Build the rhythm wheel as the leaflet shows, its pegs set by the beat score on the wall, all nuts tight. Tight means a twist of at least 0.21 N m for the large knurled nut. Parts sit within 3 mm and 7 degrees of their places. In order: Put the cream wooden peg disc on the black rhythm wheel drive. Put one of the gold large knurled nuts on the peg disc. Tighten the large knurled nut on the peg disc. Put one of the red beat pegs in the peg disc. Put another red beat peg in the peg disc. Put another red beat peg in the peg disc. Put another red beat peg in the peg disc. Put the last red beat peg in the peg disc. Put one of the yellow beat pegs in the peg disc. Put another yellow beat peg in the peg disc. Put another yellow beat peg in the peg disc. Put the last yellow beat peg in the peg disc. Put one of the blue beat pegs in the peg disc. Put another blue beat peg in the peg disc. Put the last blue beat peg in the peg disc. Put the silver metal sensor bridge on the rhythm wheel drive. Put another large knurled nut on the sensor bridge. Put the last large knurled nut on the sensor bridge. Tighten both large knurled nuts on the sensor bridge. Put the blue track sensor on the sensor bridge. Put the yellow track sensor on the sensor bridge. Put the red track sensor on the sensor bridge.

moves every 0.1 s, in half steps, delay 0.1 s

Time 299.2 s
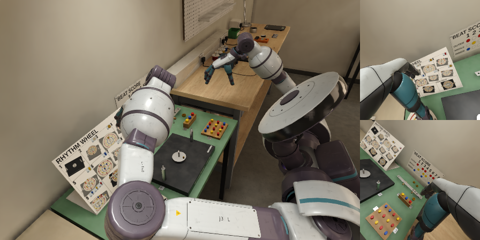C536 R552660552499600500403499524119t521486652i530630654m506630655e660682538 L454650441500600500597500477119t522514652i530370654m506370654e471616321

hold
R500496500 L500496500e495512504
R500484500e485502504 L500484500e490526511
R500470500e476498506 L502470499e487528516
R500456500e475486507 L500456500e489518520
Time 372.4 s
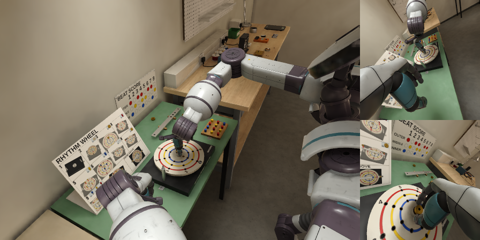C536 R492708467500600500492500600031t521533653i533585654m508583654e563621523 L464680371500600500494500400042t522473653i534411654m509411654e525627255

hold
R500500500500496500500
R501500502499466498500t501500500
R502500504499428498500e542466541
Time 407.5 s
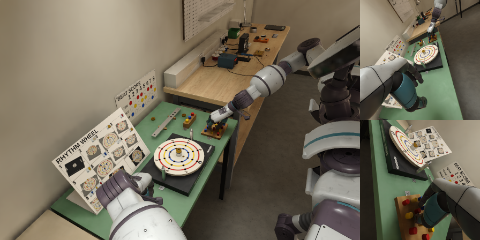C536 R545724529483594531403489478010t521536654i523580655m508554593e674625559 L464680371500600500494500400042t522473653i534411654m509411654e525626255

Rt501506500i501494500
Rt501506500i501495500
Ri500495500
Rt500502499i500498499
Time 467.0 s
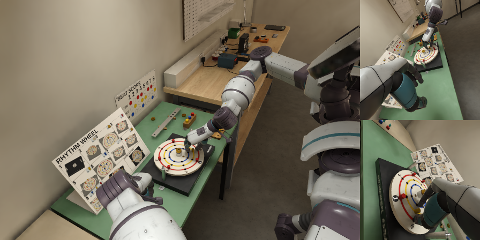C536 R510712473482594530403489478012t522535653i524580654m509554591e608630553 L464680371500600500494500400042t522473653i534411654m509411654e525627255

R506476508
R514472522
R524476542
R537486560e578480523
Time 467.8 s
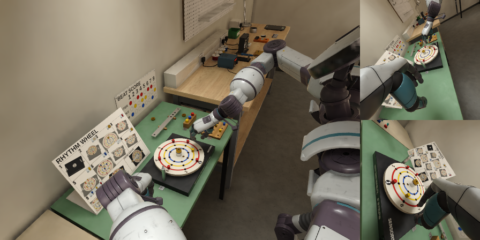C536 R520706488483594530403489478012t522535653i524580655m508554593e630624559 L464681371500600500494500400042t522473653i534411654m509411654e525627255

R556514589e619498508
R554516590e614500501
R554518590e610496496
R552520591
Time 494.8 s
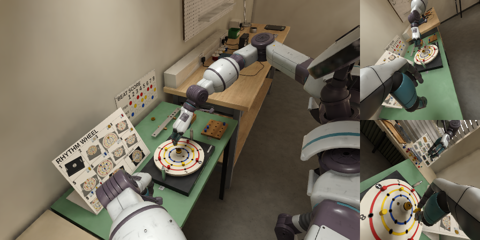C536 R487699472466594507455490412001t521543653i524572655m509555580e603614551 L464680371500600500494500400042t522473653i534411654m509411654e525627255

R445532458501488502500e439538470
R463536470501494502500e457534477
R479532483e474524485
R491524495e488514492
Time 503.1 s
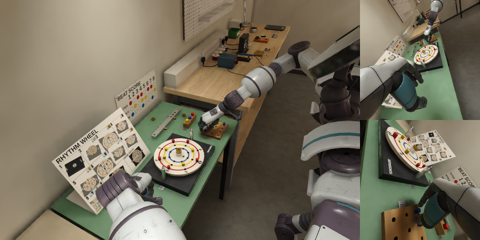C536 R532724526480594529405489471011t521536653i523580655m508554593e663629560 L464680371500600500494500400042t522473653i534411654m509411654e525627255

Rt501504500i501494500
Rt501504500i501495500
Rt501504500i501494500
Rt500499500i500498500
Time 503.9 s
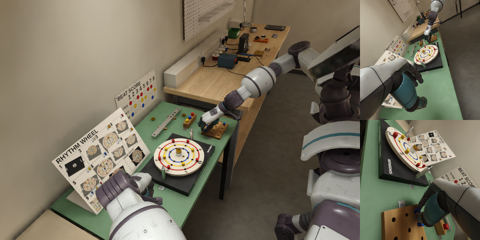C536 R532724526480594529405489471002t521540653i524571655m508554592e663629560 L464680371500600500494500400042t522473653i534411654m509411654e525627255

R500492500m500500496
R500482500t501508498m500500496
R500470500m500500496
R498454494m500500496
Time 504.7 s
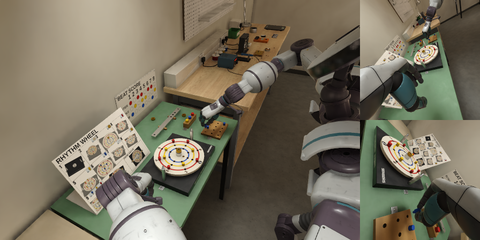C536 R531711523480594529405489471001t521541653i524571655m509554582e664624560 L464680371500600500494500400042t522473653i534411654m509411654e525627255

R464442422m500501498
R460454413
R459466409
R457476405e398494496
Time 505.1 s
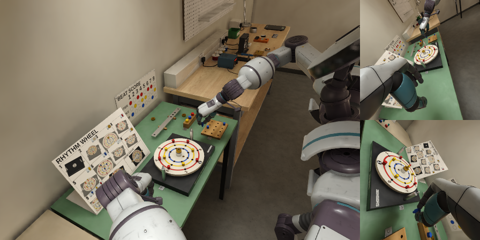C536 R524698508480594529405489471001t521541653i524571655m509555579e652621561 L464680371500600500494500400042t522473653i534411654m509411654e525627255

R456484403e389490491
R455492402
R455500402
R456510403e383514472
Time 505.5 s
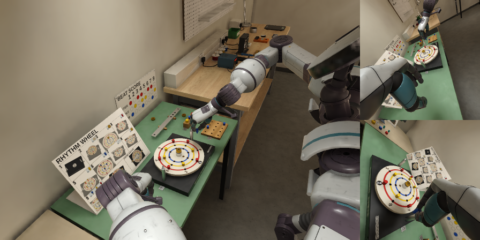C536 R515695489480594529405489471001t521541653i524571655m509555579e630619560 L464680371500600500494500400042t522473653i534411654m509411654e525627255

R457518405e385516467
R463530414e395524463
R468540427e413534465
R477546447e435534469
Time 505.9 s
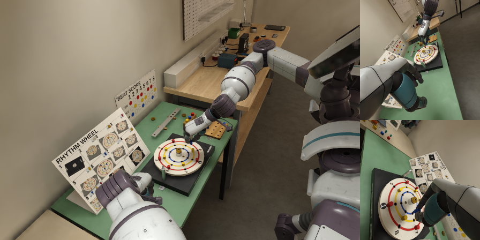C536 R506698470481594529405490471001t521541653i524571655m509555579e607623553 L464680371500600500494500400042t522473653i534411654m509411654e525627255

R485544465
R493538483
R498526496
R500514500
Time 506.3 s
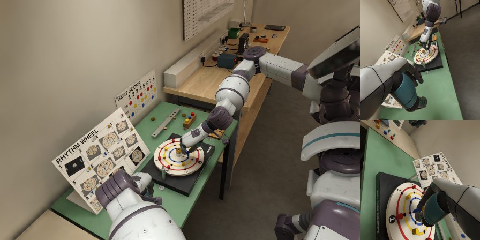C536 R503707461481594529405490471001t521541653i524571655m509555579e597629549 L464680371500600500494500400042t522473653i534411654m509411654e525627255

hold
hold
hold
hold
hold
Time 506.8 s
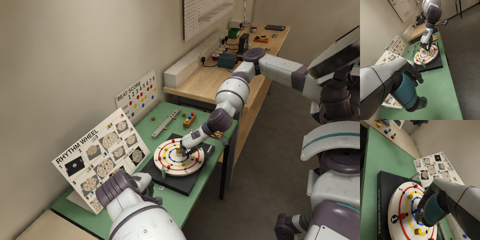C536 R503709461480594529405489471001t521541653i524571655m509555579e597631548 L464680371500600500494500400042t522473653i534411654m509411654e525627255

R500502500
hold
R497504499
R498504501
R500506500
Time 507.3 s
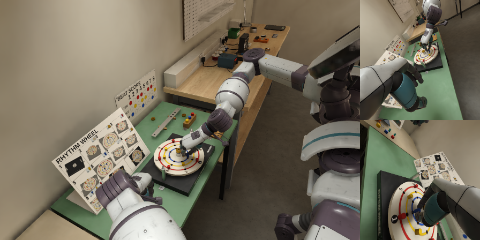C536 R502709461480594529405489471001t521541653i524571655m509555579e597631548 L464680371500600500494500400042t522473653i534411654m509411654e525627255

R500506500
R500506500
R500506500
R500508500
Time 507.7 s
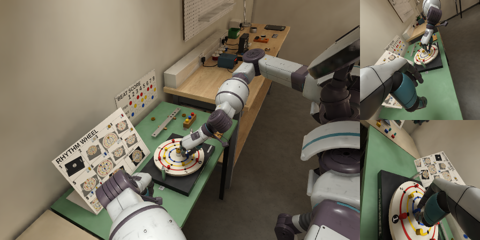C536 R502711461480594529405489471001t521541653i524571655m509555579e597632548 L464680371500600500494500400042t522473653i534411654m509411654e525627255

R500510500
R500508500
R500506500
R500504500
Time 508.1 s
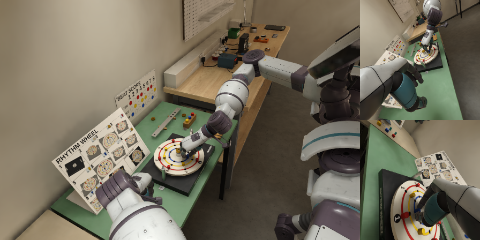C536 R502712461481594529405489471001t521541653i524571655m509555579e597633548 L464680371500600500494500400042t522473653i534411654m509411654e525627255

Rt502508498m500501500
R500502500
hold
hold
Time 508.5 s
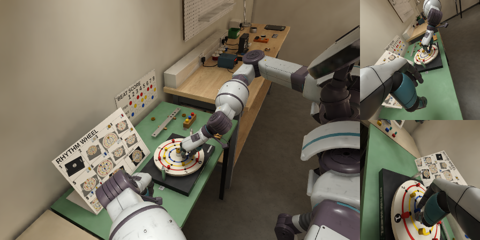C536 R502713461480594529405489471001t521541653i524571655m509556579e597634548 L464680371500600500494500400042t522473653i534411654m509411654e525627255

Rt502506498i501494498
R500500500t500502499i500498499
Rt500499500i500501500
hold
Rt500499500i500501500
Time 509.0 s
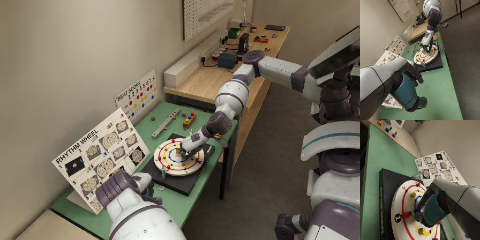C536 R502713461481594529405489471003t521540653i524572655m509556579e597634548 L464680371500600500494500400042t522473653i534411654m509411654e525627255

Rt500499500i500501500
Rt500497500i499503500
Rt500494500i499508500m500499503
Rt500492501i499507500m500499504
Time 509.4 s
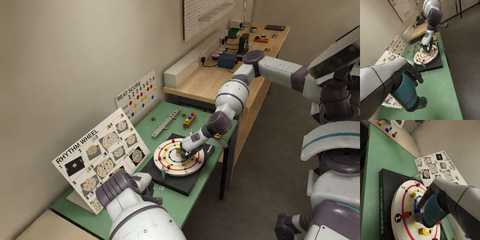C536 R502713461480594529405489471006t521539653i524574655m509556579e597634548 L464680371500600500494500400042t522473653i534411654m509411654e525627255

Rt501493501m500499509
R500500500t501494501m500500506
R500498500
R500492500m500500503
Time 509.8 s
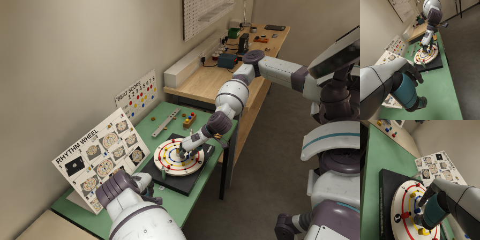C536 R502713461481594529405489471015t521532653i523581655m509555587e597634548 L464680371500600500494500400042t522473653i534411654m509411654e525627255

R500482500t501498500m500500503
R501472502t500503500e502476504
R504458509t500505500m500500503e509466507
R511446521500502500500t500505500e523460514
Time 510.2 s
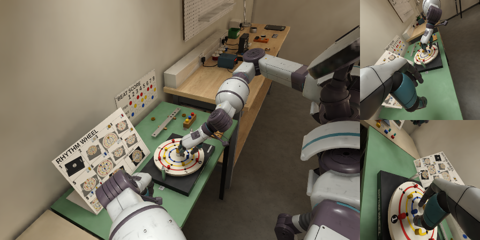C536 R502708462480594529405489471016t522531653i523581655m509555590e598631548 L464680371500600500494500400042t522473653i534411654m509411654e525627255

R521442543500504500500m500500502e546460521
R530452565500506500500e569466529
R538460584500508500500m500500501e591470535
R545470594500510500500e605476536
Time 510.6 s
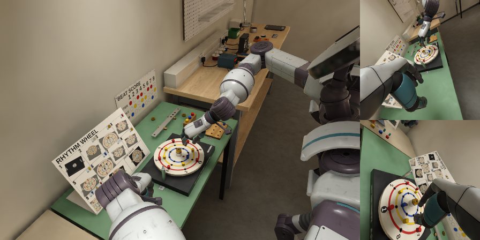C536 R507698472481594530404489473012t522535653i523581655m509554592e607624553 L464680371500600500494500400042t522473653i534411654m509411654e525627255

R545480600499510498500e609482529
R546490602499510498500e613492525
R546500602500510500500e613500519
R546506602500510500500e608500512
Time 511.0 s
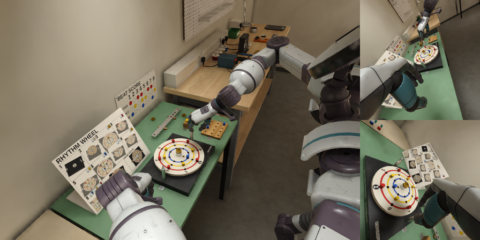C536 R517694492483594530403489480012t522535653i523581655m509554593e629620559 L464680371500600500494500400042t522473653i534411654m509411654e525627255

R546514602502512499500e602504509
R545518600502512499500e597506504
R544532597500510500500e593514499
R543538595500510500500e585514496
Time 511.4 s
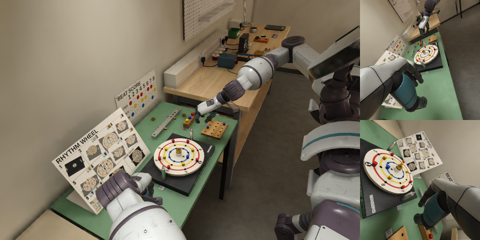C536 R526697513485594532401489488012t522535653i523581655m509554593e650621561 L464680371500600500494500400042t522473653i534411654m509411654e525627255

R541554589500510500500e569516494
R536564578500510500500
R525574559500508500500
R517576540500506500500
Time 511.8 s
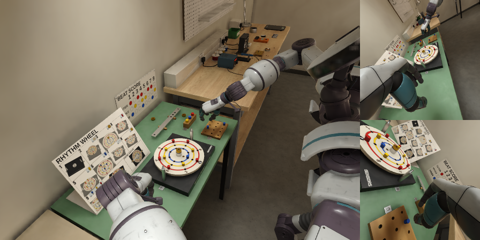C536 R534709530487594533401489494012t522535653i523581655m509554593e665624560 L464680371500600500494500400042t522473653i534411654m509411654e525627255

R508570518
R503556507
R500536500
R500522500e489502500
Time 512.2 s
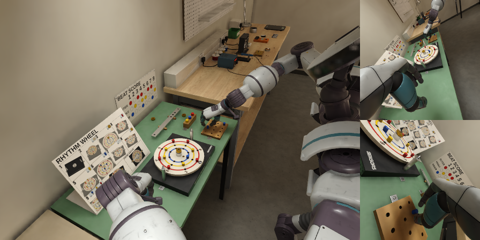C536 R536722534488594533401489496012t522535653i523581655m509554593e666629560 L464680371500600500494500400042t522473653i534411654m509411654e525627255

hold
hold
Rt500501500
R500502500
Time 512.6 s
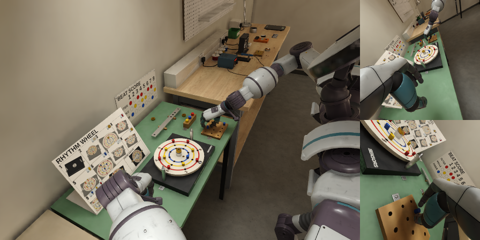C536 R536724534488594533401489496011t521536653i523581655m509554593e665629560 L464680371500600500494500400042t522473653i534411654m509411654e525626255

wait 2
Rt500504500i500496500
Rt500506500i500495500
Ri500495500
Rt501506500i501494500
Rt501505500i501494500
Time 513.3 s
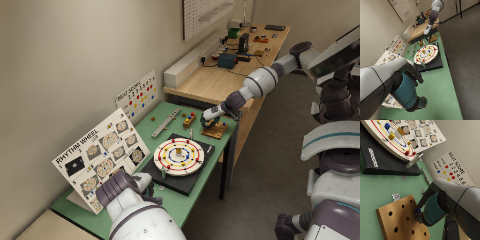C536 R536724534488594533401489496004t521541653i524576655m509554593e665629560 L464680371500600500494500400042t522473653i534411654m509411654e525626255

Rt501505500i501494500
Rt500503499i500497499
Rt501506498i501494498m500500498
Rt501509497i501492497m500499496
Rt501506498i501495498
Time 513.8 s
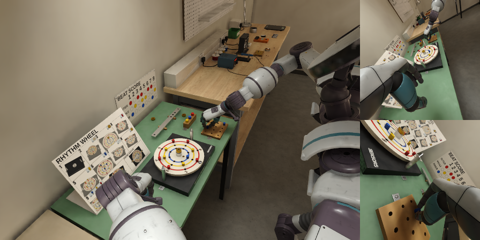C536 R536724534488594533401489496001t521543654i524573655m509554592e665629560 L464680371500600500494500400042t522473653i534411654m509411654e525626255

R500498500t501504499i501496499m500500496
R500492500m500500496
R500480500m500500496
R500468500m500500497
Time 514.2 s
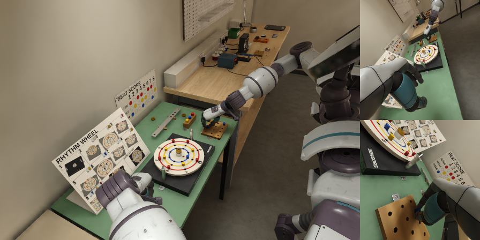C536 R536723534488594533401489496001t521543653i524573655m509554587e665629560 L464680371500600500494500400042t522473653i534411654m509411654e525626255

R498450496
R494434492
R485422480
R476416465e477474503
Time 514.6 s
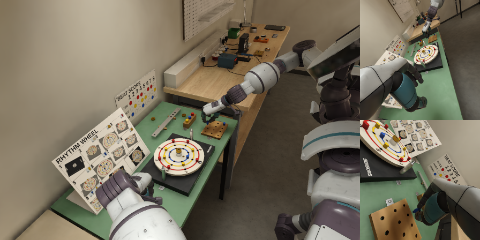C536 R535712533488594533401488496001t521543653i524573655m509554584e668627560 L464680371500600500494500400042t522473653i534411654m509411654e525626255

R465418450m500501499e452468505
R454424435
R446440425
R443454418
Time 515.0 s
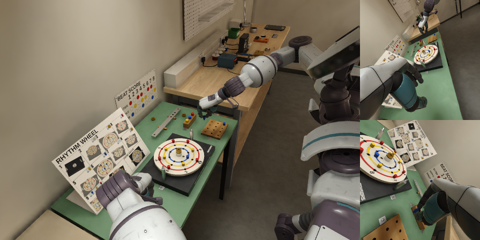C536 R528696522488594533401488496001t521543653i524573655m509555584e660621561 L464680371500600500494500400042t522473653i534411654m509411654e525627255

R439470415e388484498
R438480411502500499500e376484490
R437492410e374490485
R436504408e372500477
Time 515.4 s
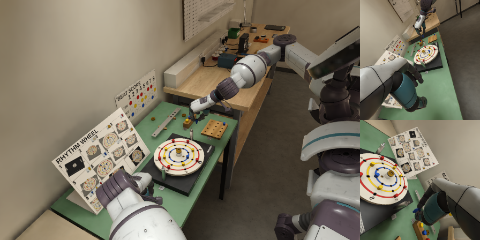C536 R515690504488594533401489496001t521543653i524573655m509555583e638618561 L464680371500600500494500400042t522473653i534411654m509411654e525627255

R438520411e376512471
R439532415e383524466
R449548426e397532464
R461558439t501505498i500495498e419536468
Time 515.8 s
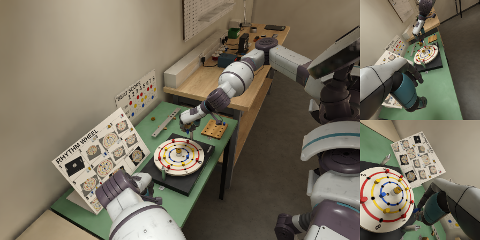C536 R503694486489594533401490496001t521543653i524573655m509555583e612620555 L464680371500600500494500400042t522473653i534411654m509411654e525627255

R474562459t501506498i500494498m500500499e447538477
R485556476t501507498i501493498m500500498e470536485
R493542490t501506498i501495498m500500497e486526493
R499528498t501504499i501496499m500500499
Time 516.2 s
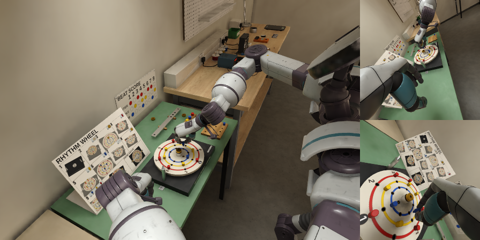C536 R498706478489594533401490496001t521543653i524573655m509555582e599627550 L464680371500600500494500400042t522473653i534411654m509411654e525627255

R501516502m500500501
hold
R500502500i500496499m500500502
hold
